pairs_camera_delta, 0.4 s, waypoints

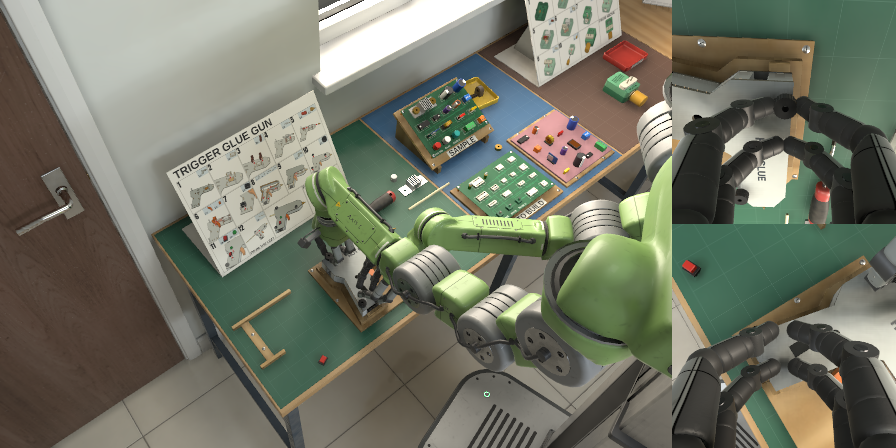R 74 152 1358, -52 55 65, -13 -81 58, 6, tips 18 -11 147, 18 10 146, -18 11 146, -18 -11 146. L -3 66 1429, 6 55 83, -62 -63 46, 14, tips 19 15 147, 18 -14 147, -18 -6 143, -18 6 143. Base. Camera 2009, 0 -58 -81

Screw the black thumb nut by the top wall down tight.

R: position x=+2 y=+4 z=+4 rotation rx=-0.1 ry=+0.2 rz=-0.2 thumb thumb_x=+0 thumb_y=+0 thumb_z=+0 index index_x=+0 index_y=+0 index_z=+0 middle middle_x=+0 middle_y=+4 middle_z=+2 ring ring_x=+0 ring_y=-3 ring_z=+2 | L: position x=+3 y=+4 z=-3 rotation rx=+0.0 ry=+11.1 rz=+14.9 grip=-13 thumb thumb_x=+0 thumb_y=-10 thumb_z=-4 index index_x=-1 index_y=+12 index_z=-5 middle middle_x=+0 middle_y=+4 middle_z=-2 ring ring_x=+0 ring_y=-4 ring_z=-2 | base forward=+0 left=+0 turn_left=+0.0
